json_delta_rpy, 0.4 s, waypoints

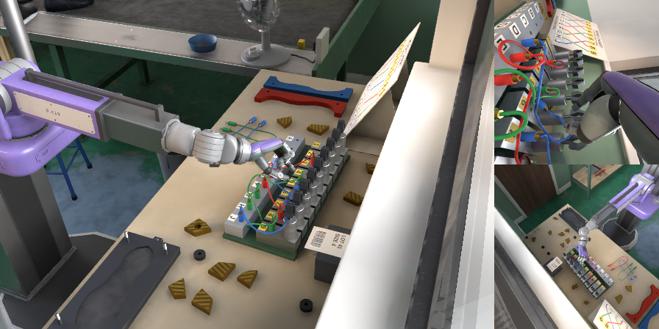R 838 92 136, 71 4 -71, 23 93 28, 3, tips 15 32 122, 16 63 122, 6 37 87, -9 32 78, -18 32 70. Base. Camera 1186 -884 962, -34 72 -61, 92 40 -4

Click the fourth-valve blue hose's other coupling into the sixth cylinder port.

{"arm": {"position": {"x": 13.2, "y": -5.2, "z": -16.0}, "rotation": {"roll": 4.4, "pitch": -6.3, "yaw": -1.2}, "thumb": {"thumb_x": -0.1, "thumb_y": 0.1, "thumb_z": 0.0}, "index": {"index_x": -0.2, "index_y": 0.4, "index_z": 0.2}, "middle": {"middle_x": 0.0, "middle_y": 0.0, "middle_z": 0.1}, "ring": {"ring_x": -0.1, "ring_y": -0.1, "ring_z": -0.3}, "little": {"little_x": 0.4, "little_y": 0.3, "little_z": 0.5}}, "base": {"forward": -0.2, "left": 0.6, "turn_left": 0.0}}
